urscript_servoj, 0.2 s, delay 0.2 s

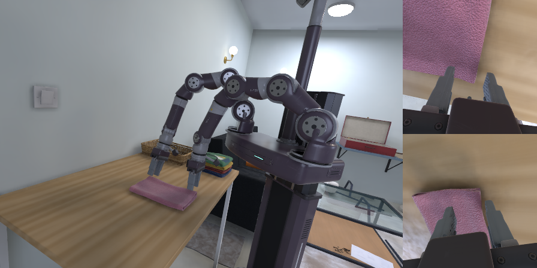R joints 33 33 59 73 74 19 -54, 418 -337 51, 29 18 -94, -71 -62 -34, 46. L joints -63 52 29 76 -13 25 26, 270 -179 53, 7 6 -100, -75 -66 -9, 46. Torso joints 779. Base. Camera 638 566 463, -44 -88 -19, -90 42 14
servoj([0.5678, 0.5755, 1.0282, 1.2816, 1.2835, 0.3281, -0.9502]) # right
rq_move(131) # right
servoj([-1.0994, 0.9001, 0.5122, 1.3266, -0.2212, 0.4294, 0.4525]) # left
rq_move(131) # left
set_torso([0.779])
set_base([0.000, 0.000, 0.0000])

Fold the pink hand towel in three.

servoj([0.4142, 0.8162, 0.2128, 1.8326, 0.4353, 0.2338, 0.0160]) # right
rq_move(133) # right
servoj([-1.0253, 0.7291, 0.4953, 1.4569, -0.0204, 0.4571, 0.1949]) # left
set_base([0.000, 0.000, 0.0001])
